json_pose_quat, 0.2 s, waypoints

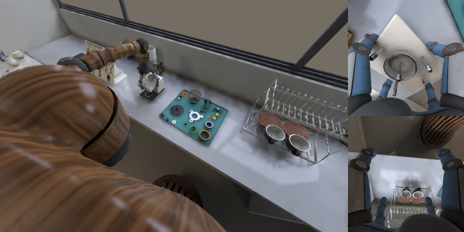R 366 -467 1303, 0 0 -100, 61 79 0, 195, tips 0 -110 179, 109 0 179, 0 109 179, -109 0 179. L 627 667 1016, -1 0 -100, 4 -100 0, 129, tips 0 80 180, 102 2 181, -1 -68 179, -93 3 180. Base. Camera 97 46 1649, 46 33 -82, 57 -82 0
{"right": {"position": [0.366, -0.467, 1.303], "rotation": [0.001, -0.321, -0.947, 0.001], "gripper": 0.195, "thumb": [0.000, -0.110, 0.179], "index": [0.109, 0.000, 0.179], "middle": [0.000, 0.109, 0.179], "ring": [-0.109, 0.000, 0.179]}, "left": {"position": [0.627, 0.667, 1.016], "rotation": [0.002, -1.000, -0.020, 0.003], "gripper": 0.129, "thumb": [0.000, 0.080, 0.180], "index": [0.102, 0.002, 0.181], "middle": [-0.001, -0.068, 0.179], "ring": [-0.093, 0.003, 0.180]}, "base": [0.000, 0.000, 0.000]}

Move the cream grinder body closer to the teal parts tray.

{"right": {"position": [0.365, -0.468, 1.303], "rotation": [0.001, -0.321, -0.947, 0.000]}, "left": {"position": [0.626, 0.666, 1.024], "rotation": [0.001, -1.000, -0.020, -0.015], "gripper": 0.114, "thumb": [0.000, 0.050, 0.176], "index": [0.040, 0.000, 0.182], "middle": [0.000, -0.017, 0.161], "ring": [-0.032, 0.000, 0.173]}}
